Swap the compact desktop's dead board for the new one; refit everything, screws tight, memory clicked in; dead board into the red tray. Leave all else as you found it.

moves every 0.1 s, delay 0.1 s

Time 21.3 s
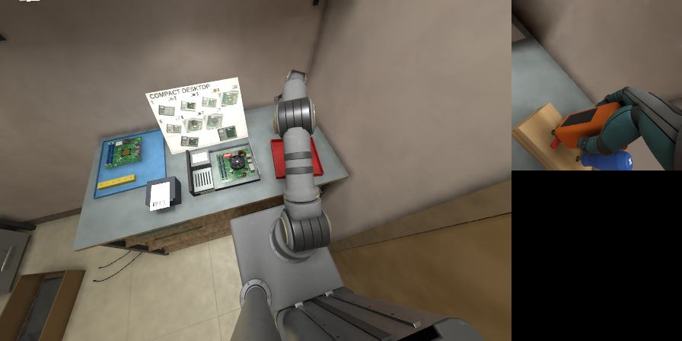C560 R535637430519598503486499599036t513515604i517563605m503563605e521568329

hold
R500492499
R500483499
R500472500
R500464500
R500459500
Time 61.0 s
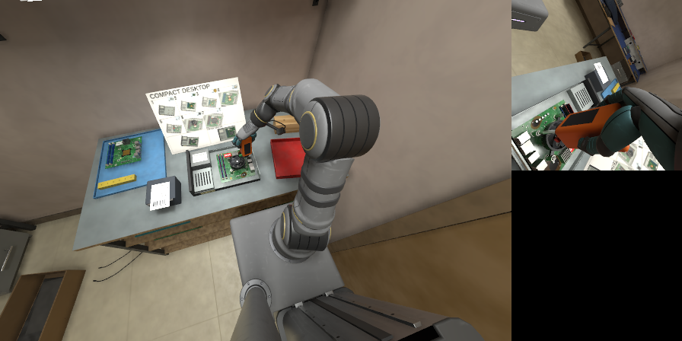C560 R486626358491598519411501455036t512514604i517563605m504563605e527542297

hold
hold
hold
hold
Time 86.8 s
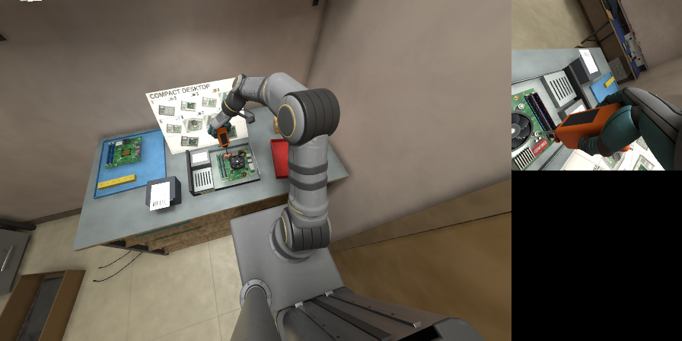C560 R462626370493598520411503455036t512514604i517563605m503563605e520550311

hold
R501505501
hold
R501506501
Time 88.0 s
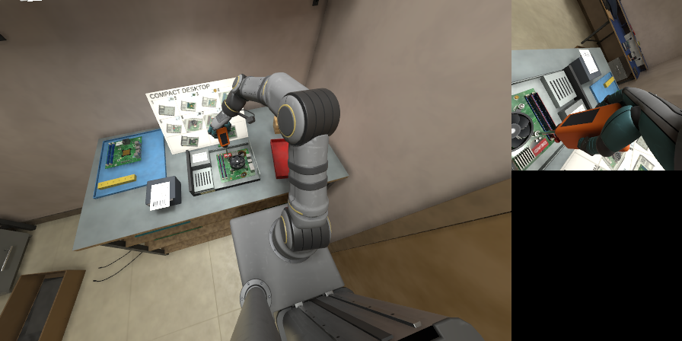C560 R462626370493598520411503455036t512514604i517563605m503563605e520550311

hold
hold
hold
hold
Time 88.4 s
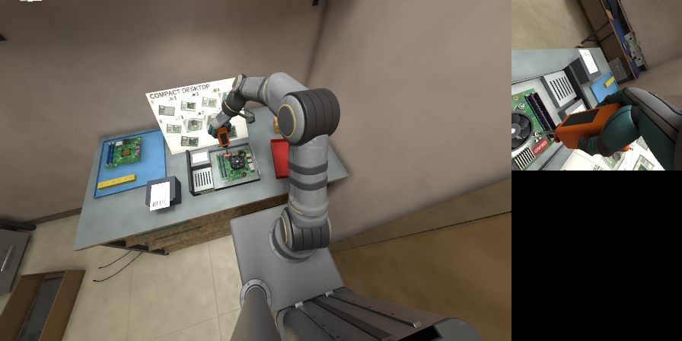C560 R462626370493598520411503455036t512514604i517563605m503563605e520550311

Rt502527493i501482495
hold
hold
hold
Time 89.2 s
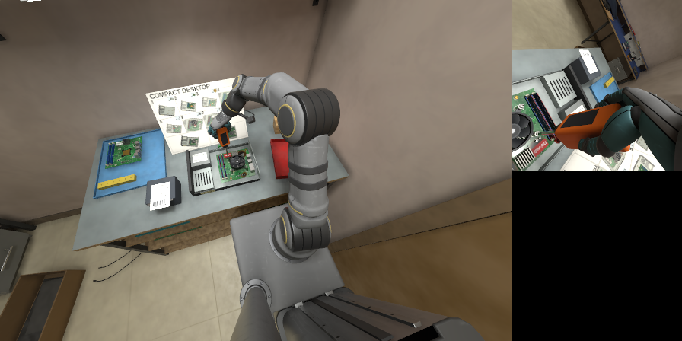C560 R462626370493598520411503455036t511514604i518562605m503563605e520550311

hold
hold
hold
hold
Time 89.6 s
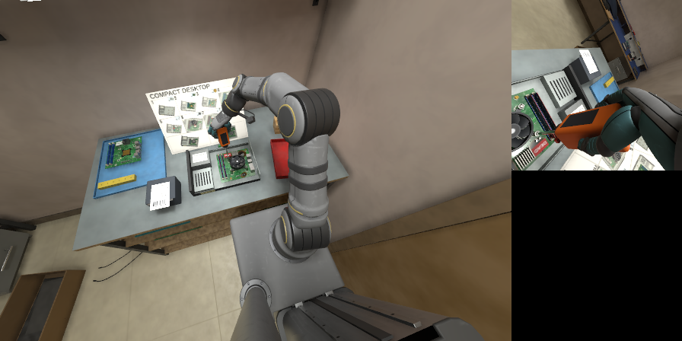C560 R462626370493598520411503455036t512514604i518562605m503563605e520550311

hold
hold
hold
hold
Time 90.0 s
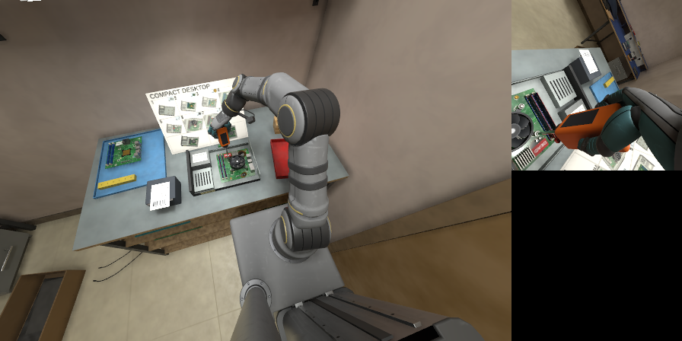C560 R462626370493598520411503455036t512514604i518562605m503563605e520550311

hold
hold
hold
hold
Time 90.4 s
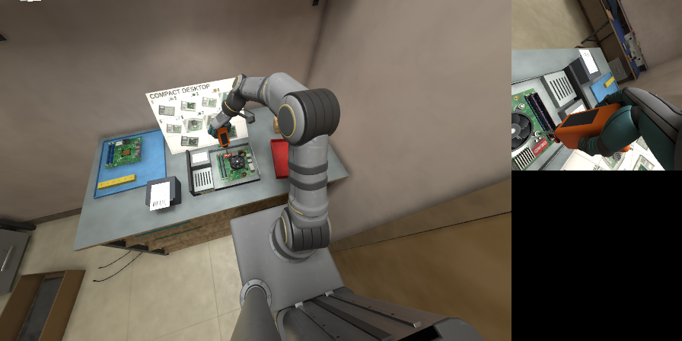C560 R462626370493598520411503455036t512514604i518562605m503563605e520550311

Rt505528493
hold
hold
hold
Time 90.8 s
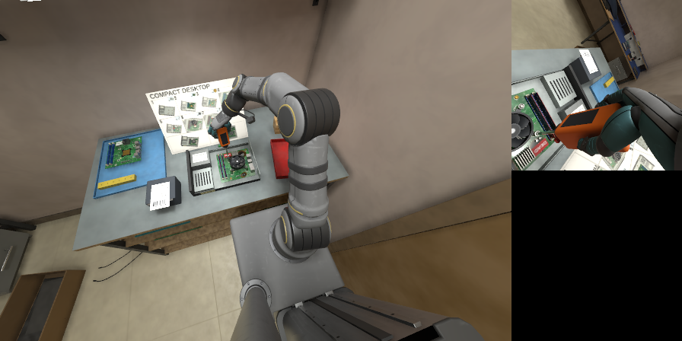C560 R462626370493598520411503455036t512514604i518562605m503562605e520550311

hold
hold
hold
hold
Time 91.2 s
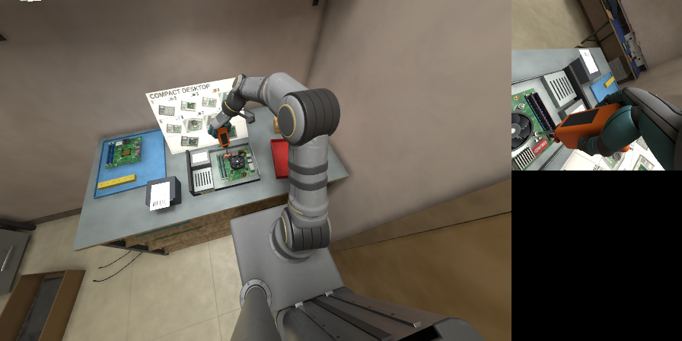C560 R462626370493598520411503455036t512514604i518562605m503562605e520550311

hold
hold
hold
hold
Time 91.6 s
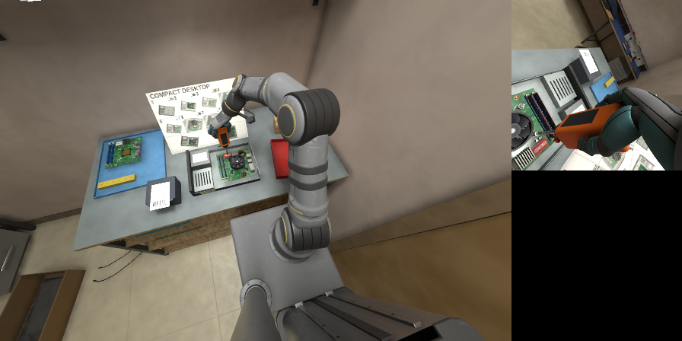C560 R462626370493598520411503455036t512514604i518562605m503562605e520550311

hold
R501492502t505527493m500491498
R503480504499502500500t505525494i499485497m500492498
R511475511499509500500
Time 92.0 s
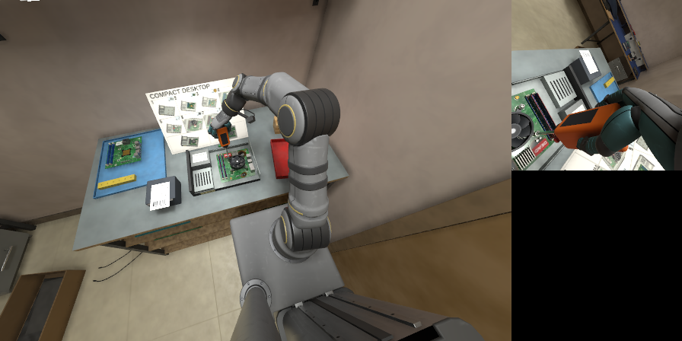C560 R462626370493598520411503455036t514513605i518562605m503562605e520550311

R522477518500516500500t501523494i499485496m501493498
R530486523500521500500t500522495i500485496
R533492526500523500500t499522495
R533495527500524500500i500486497
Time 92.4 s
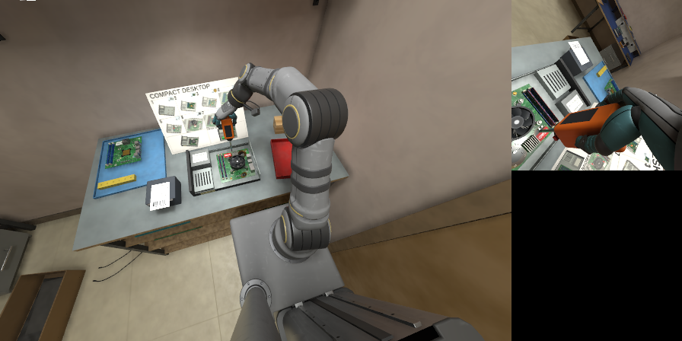C560 R469619376497598520404503471036t516514605i517563605m504562605e522548308

R533495527500525500500
R533496527501525500500
R533496527501525500500t499521495
R533497527501524500500
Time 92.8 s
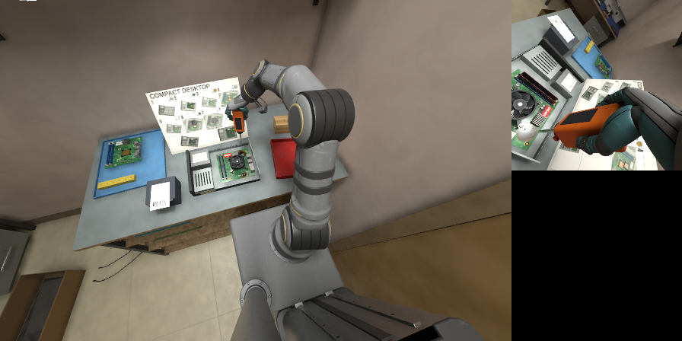C560 R480618385503598521400503500036t515514605i517563605m504562605e524547307

R533496527500524500500
R533496527500524500500
R533496527500525500500
R533496527501525500500
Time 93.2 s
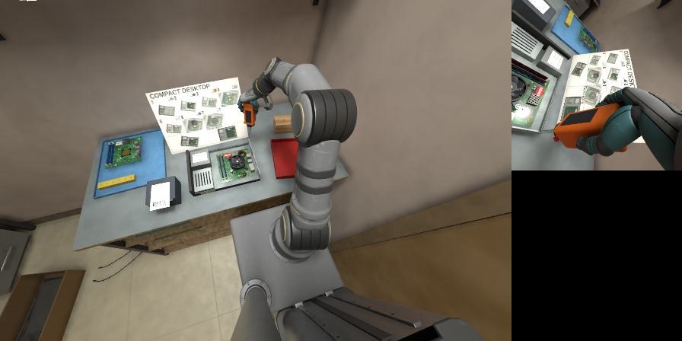C560 R491617394508598519404503527036t514514605i517563605m504563605e526547307

R533496527501525499500
R533496527501524499500
R532496527500524499500
R532496527500524500500
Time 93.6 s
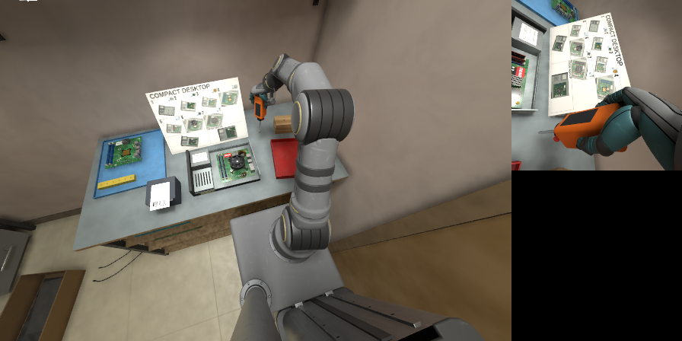C560 R502616404514598516416503554036t514514605i517563605m504563605e526548309

R533496527500525500500
R533496527501525500500
R533496528501525500500
R533496527501524499500
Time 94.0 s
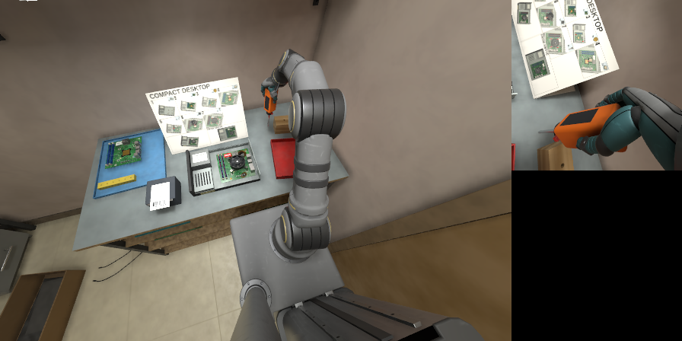C560 R513615413518598511434503575036t514514605i517563605m504563605e525551313

R532496527501524499500t499521495i500487497m500493498
R533496527501524499500
R533496527501524500500
R533496528500524500500
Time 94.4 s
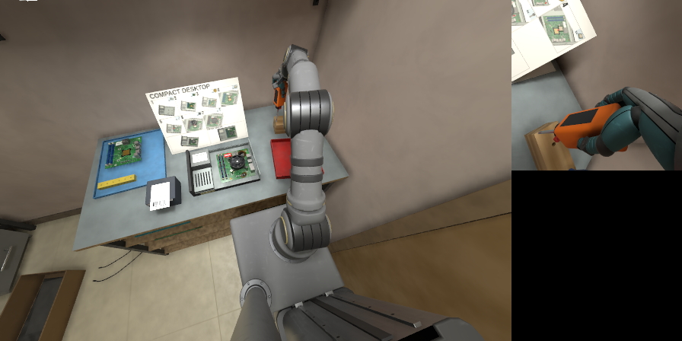C560 R524614422521598506458503591036t512514604i518563605m504563605e523555318

R531497527500523500500
R524503520501518500500
R516508513501512499500
R508508505
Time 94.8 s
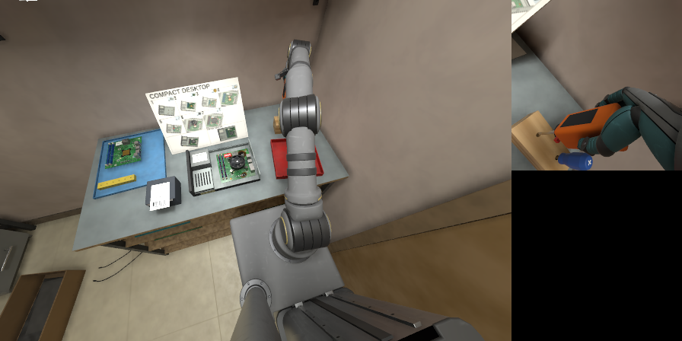C560 R533615430521598501482503598036t512514604i518563605m504563605e522564326

hold
hold
R500499500
hold
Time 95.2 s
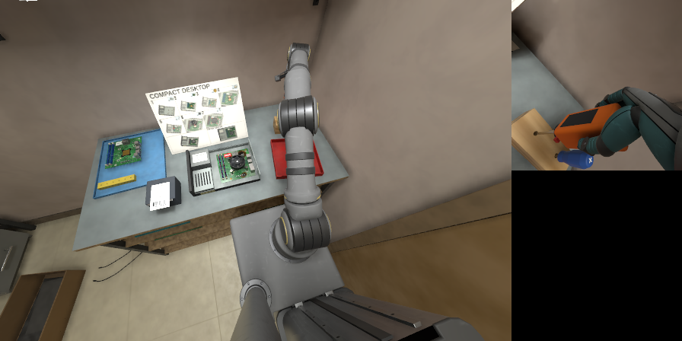C560 R534617431522598501485503599036t512514604i518563605m504563605e522566328

Rt502521496
hold
hold
hold
R500499499
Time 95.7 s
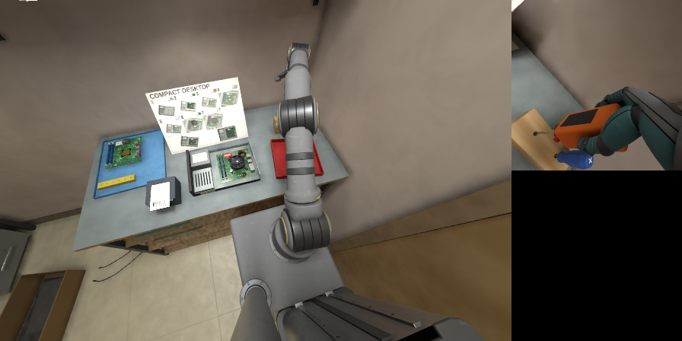C560 R534617431522598501485503599037t512514605i518563605m504563605e522566328

hold
hold
R500498499
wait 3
R501500500
R501502499
R501505499500501500500
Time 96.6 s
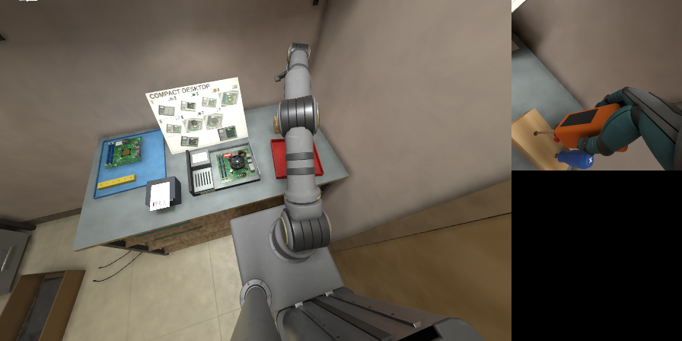C560 R534617431522598501485503599037t512514605i518563605m504563605e522566327

R501506499
R501506500
R501506500
R501506499
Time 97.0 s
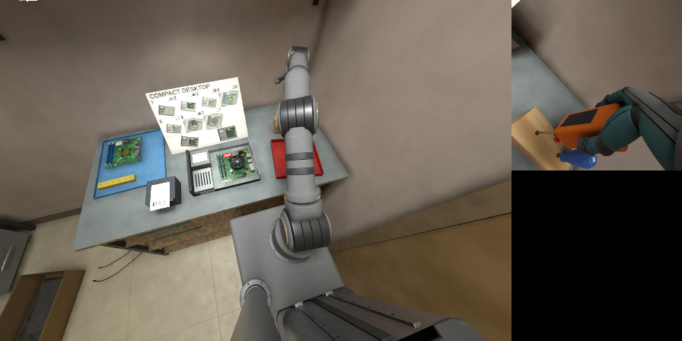C560 R535619431522598500485503599037t512514605i518563605m504563605e521566328

R501506499t503521495
R501505499
hold
hold
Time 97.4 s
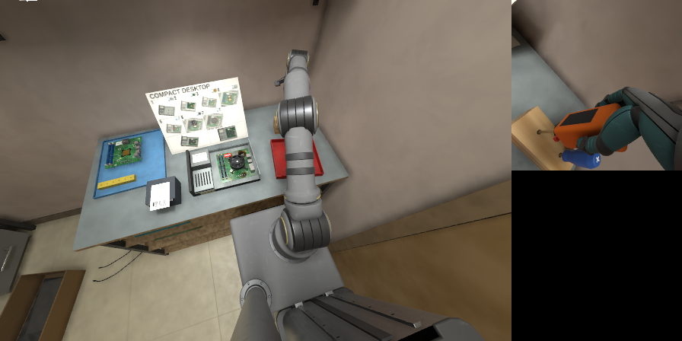C560 R535622431522598500485503599036t514514605i518563605m504563605e521566328

hold
R500507500
R500515500t502531490i499480494m500489496
R500526500t503539484i499474491m500485495
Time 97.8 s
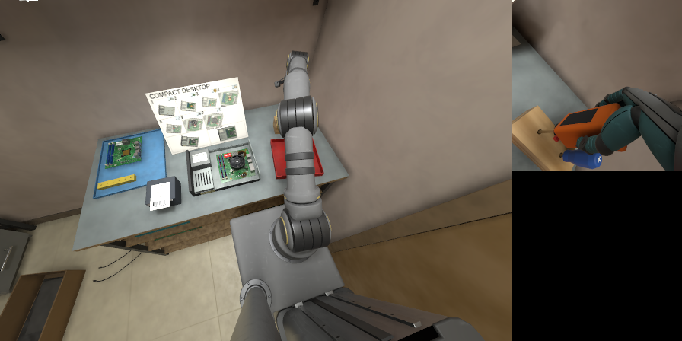C560 R535623431522598501485503599036t514514605i518563605m504563605e521566328

R500532500t503540484i499473491
R500530500t503541483i500472490m500484495
R500526499t502532490i500478494m500488497
R500515499t500511498i499492499m500496499
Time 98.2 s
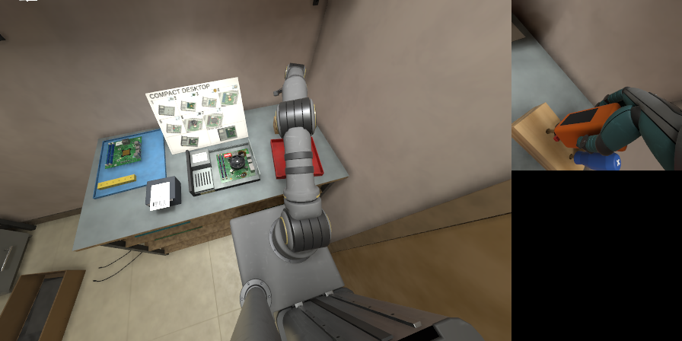C560 R535633431522598500485503599035t514515605i519563605m503563605e521568329

R500507499t501500500i498501500m500501500
R500501500500500501500t500499500i499501500
Rt500499500i500502500m500502500
Rt500499500i499502500m500502500
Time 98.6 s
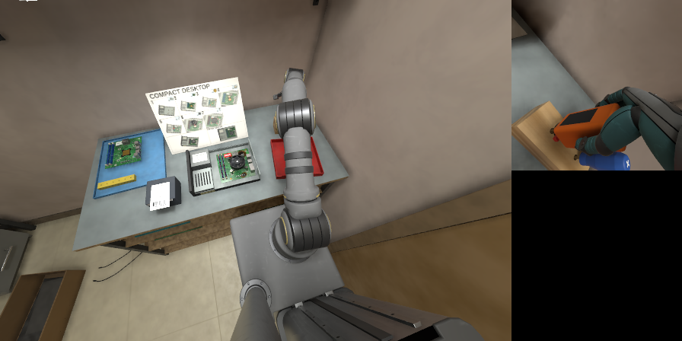C560 R535636431522598500486503599040t514512605i518565605m503564606e521569330

Rt500495500i500506500m500505500
Rt499490500i500511500m500510500
Ri500509500
Rt499495500i500505500
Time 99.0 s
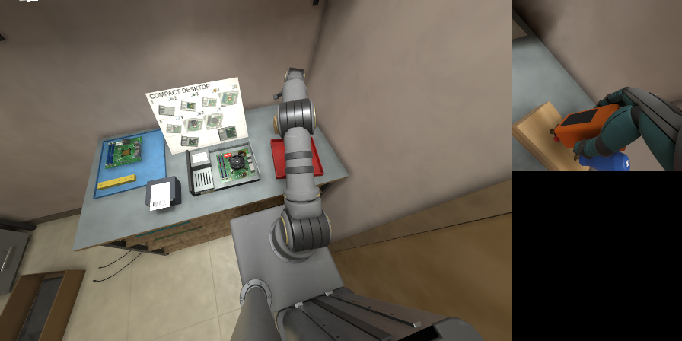C560 R535636431521598500485503599054t514506605i517573606m503571606e521569330

hold
hold
R500486500
R500471499t500496500i500504500m500505500
R496455495500497500500t500490500i500510500m500510500
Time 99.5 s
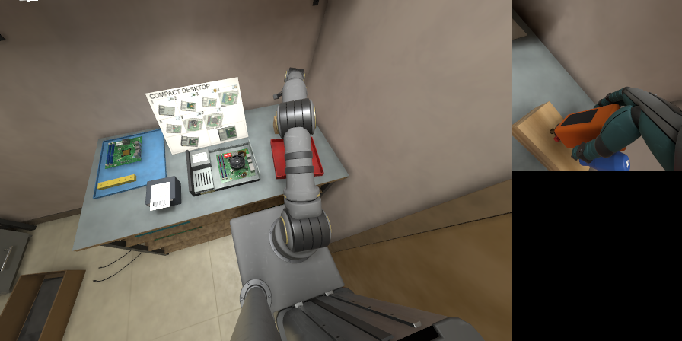C560 R535635431521598500486503599060t513503605i517576606m503575606e521569330

R491451489499493500500t500487498i500510499m500514499
R481464479499487501500i500509498e499473479
R473483470498481502500e500470475
R468499465498478503500m500502500
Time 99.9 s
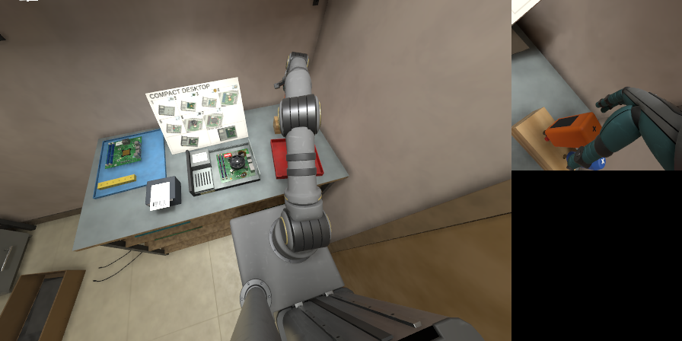C560 R532621428521598501479503598080t513491604i517585606m503588605e522563325

R466506463498476503500
R466509462498476503500
R465510462498475503500
R465510462497475503500
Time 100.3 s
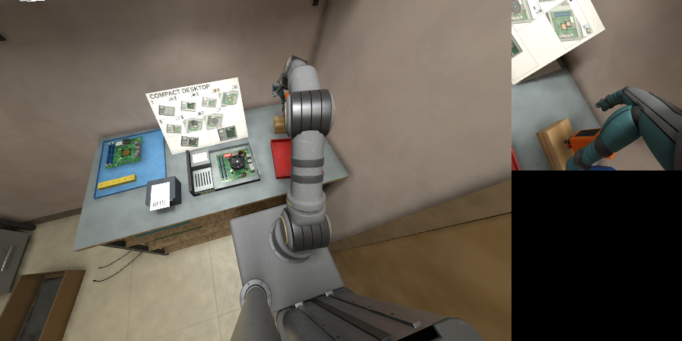C560 R521622416517598505454504589080t513489603i517585605m503590605e523554316

R465510463497475503500
R465509463497475503500
R466510463498476503500
R466510462498476503500
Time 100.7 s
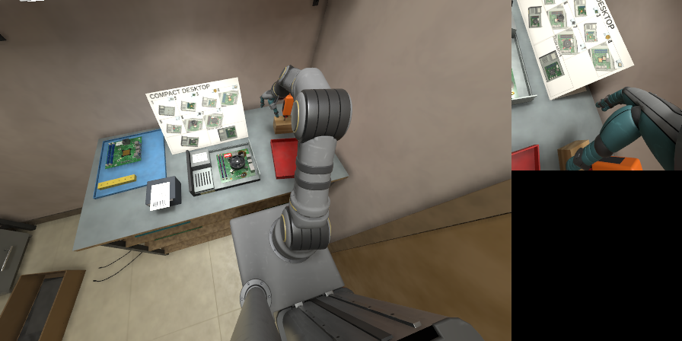C560 R509625403513599507430504572080t513489603i517586605m503590605e526549311

R466510462497476503500
R466510463497475503500
R467512465497475503500
R468515466497475503500
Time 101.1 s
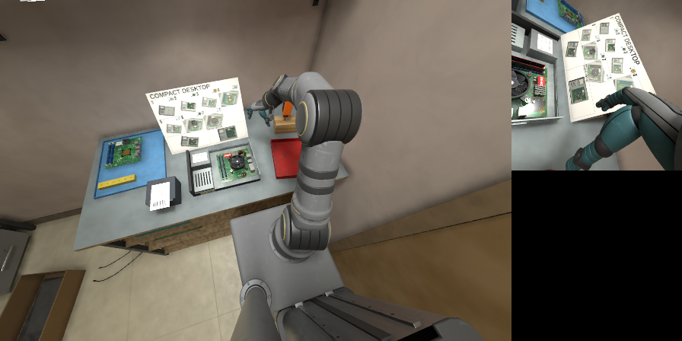C560 R498629390508599507413503549080t513489603i517586605m503590605e527547307

R470519468497476503500
R472523470497476503500
R474528472497476502500
R476532474497475501500
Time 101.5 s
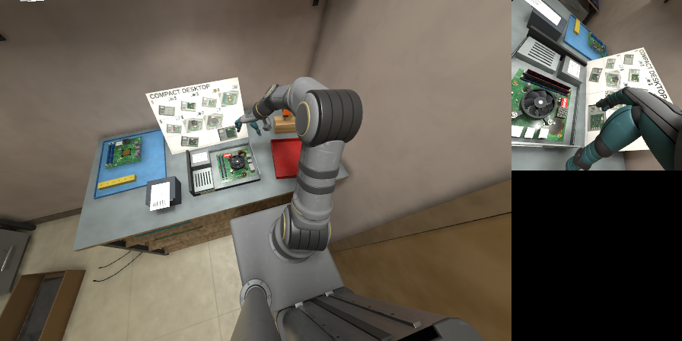C560 R487635379503600506403502523080t513489603i517586605m503590605e527547308

R478536476497475501500
R479538478497475501500
R480539479496476501500
R483534482497480501500
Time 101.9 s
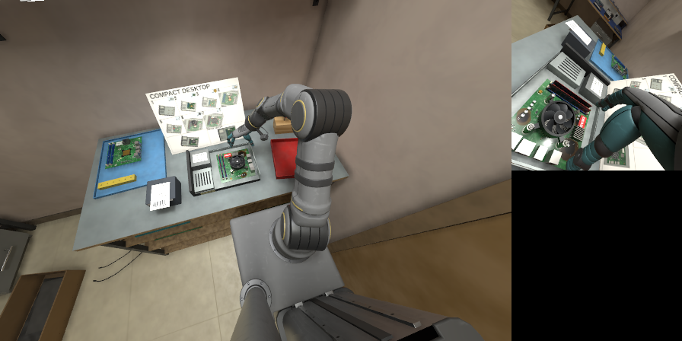C560 R480646370501600503400501494080t513489603i517586605m503590605e527552315

R487527486498484500500
R492516491
hold
R499502499
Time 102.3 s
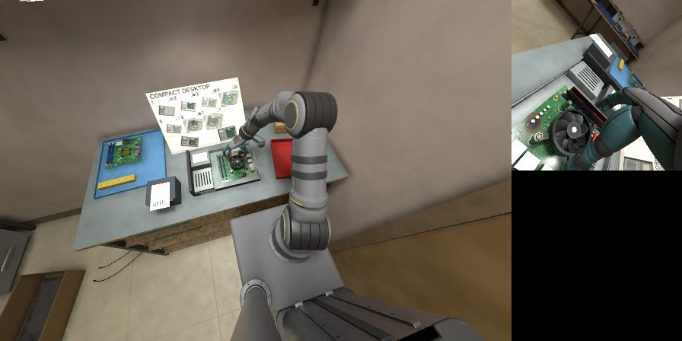C560 R475656365500600500403500474080t513489603i517586605m503590605e525558321

hold
hold
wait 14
R501506500
R501513500
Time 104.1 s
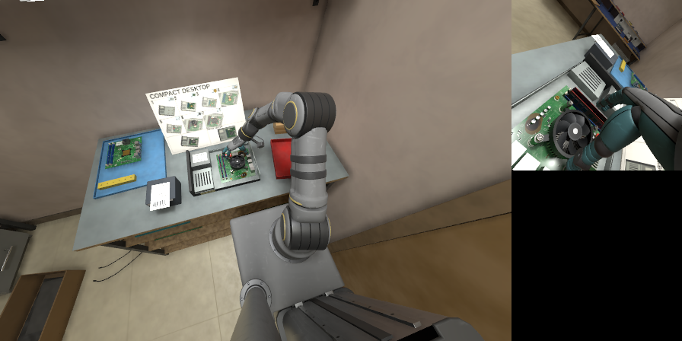C560 R474657365500600500404500473080t513489603i517588605m503590605e525558322

R501522500
R500526500
R500525500
R500520500
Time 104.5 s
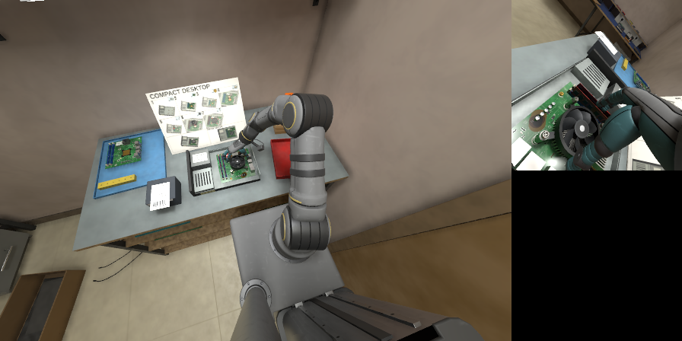C560 R474663364500600500404500473080t513489603i517588605m503590605e525562325

R500512500500500501500
hold
hold
R501500500
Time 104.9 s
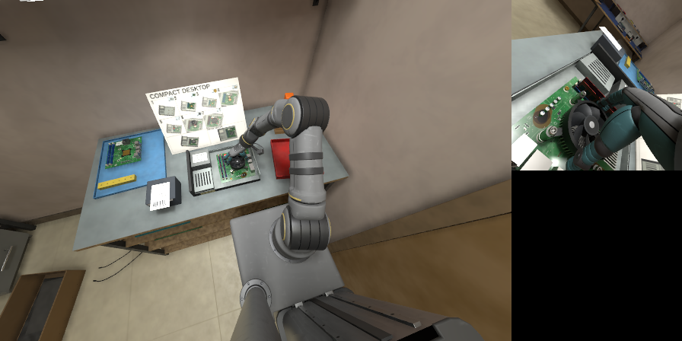C560 R474668364500600500404500473080t513489603i517588605m503590605e525565327

hold
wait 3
Rt500502501i500499500m500499500
Rt500510501i500495500m500495500
hold
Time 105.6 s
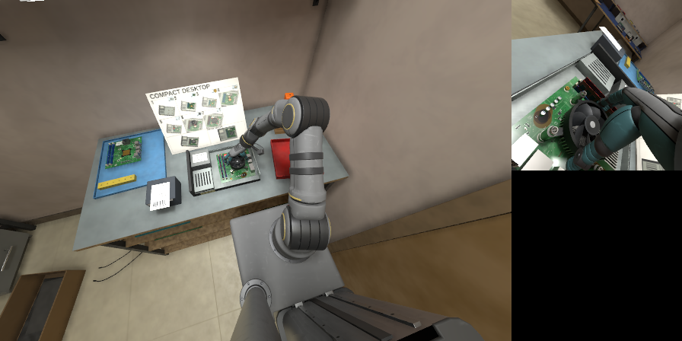C560 R474668364499600500404499473080t513490603i517586605m503589605e525565327

Rt500505501i501502500m500495500
Rt500498500m500495500
Rm500495500
Rm500495500
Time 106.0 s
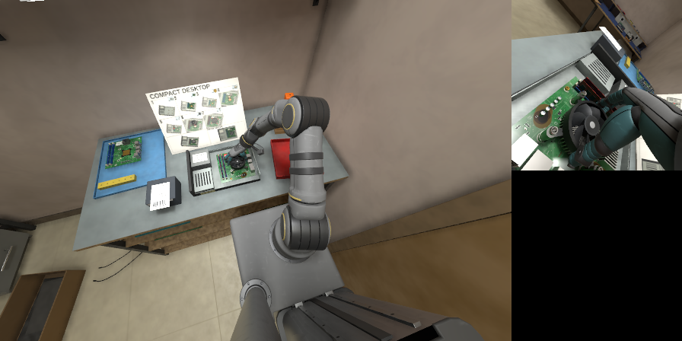C560 R474668364499600500404499473078t513494604i518585605m503583605e525565327

Rm500495500
Rt500509502i500497501m500498500
Rt500523503i499489502m500494500
Rt501536501i499480503m500489500
Rt502536499i499479502m500487499
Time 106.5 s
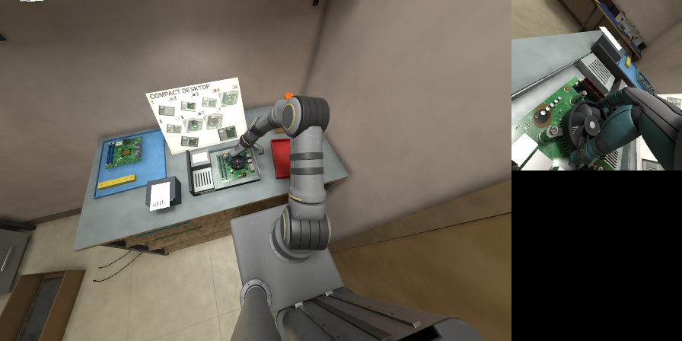C560 R474668364499600500404500473072t512497605i518583606m503580605e525565327

Rt502535498i499479502m501486499
hold
Ri499479502m501486499
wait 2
R500498500
R500497500
R500495500
R500493500
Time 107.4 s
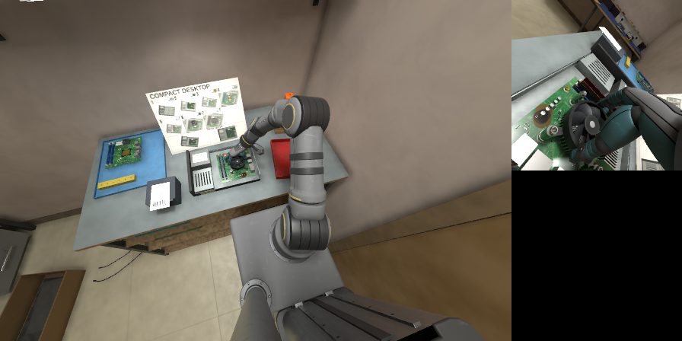C560 R474668364499600500404499473070t513499605i518582606m503580605e525565327

hold
hold
R501497501
hold
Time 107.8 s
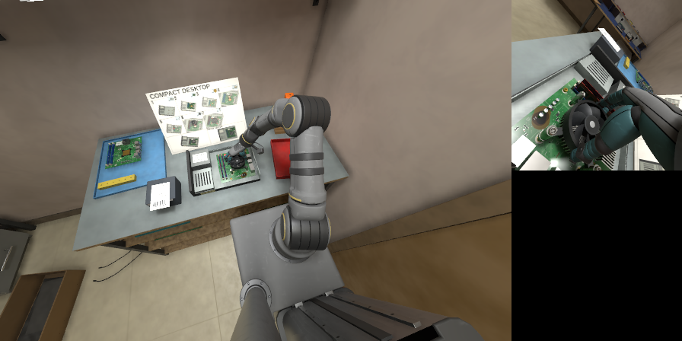C560 R474667364499600500404499473070t513499605i518582606m503580605e525564327

hold
hold
R500499500
R500497500
R500487500e495493493
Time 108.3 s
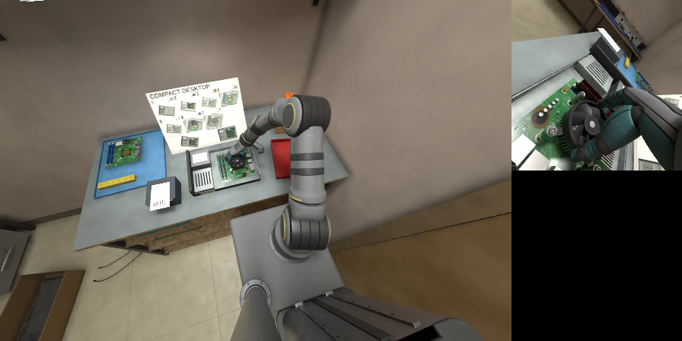C560 R474666364499600500404499473070t513499605i518582606m503580605e525564326

R499476500e494487488
R489467502e491485486
R476465503
R461473506
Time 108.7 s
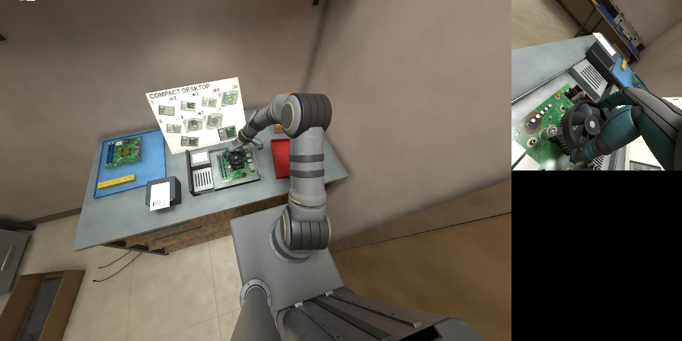C560 R472659365499600500404499473070t513499605i518582606m503580605e524560323

R450484508
R444493509500499500500
R442496509
R441497509
